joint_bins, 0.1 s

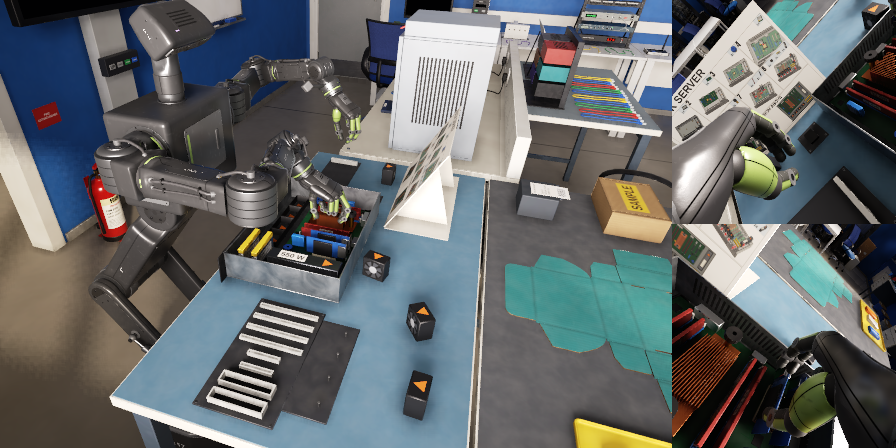R joints 92 10 -94 116 51 -93 101, 407 57 112, 4 0 -100, 100 8 4, 51, tips 15 14 125, 24 80 125, 6 80 125, -10 40 66, -21 39 60. L joints 89 104 -74 127 94 -65 9, 349 398 192, 1 0 -100, -96 26 -1, 13, tips 15 -33 125, 24 -61 125, 7 -61 125, -10 -40 66, -22 -39 60. Torso joints 420. Base. Camera 704 -882 745, -23 80 -56, 95 30 3

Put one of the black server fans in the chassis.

126 141 127 124 124 144 110 136 128 128 128 128 128 128 128 128 128 128 128 128 128 128 128 127 129 126 128 127 130 128 35 128 128 128 128 128 128 128 128 128 128 128 128 128 128 128 130 128 128 128
